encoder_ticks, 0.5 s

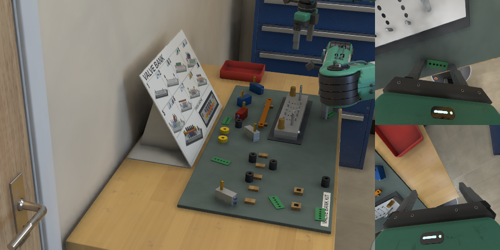R joints 91 15 -85 68 -91 96 -127, 703 -51 152, 0 0 -100, 0 -100 0, 110. L joints 81 50 -93 122 80 -85 -116, 473 198 22, 0 0 -100, -15 -99 0, 68. Torso joints 575. Base. Camera -92 1880 837, 50 -74 -46, -82 -57 2
3088,2218,1083,2820,1013,3136,603,110,2965,2614,994,3431,2955,1081,723,68,575,0,0,2048

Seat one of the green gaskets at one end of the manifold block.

3089,2217,1083,2819,1013,3136,602,110,2964,2615,994,3433,2953,1082,724,43,574,0,0,2048
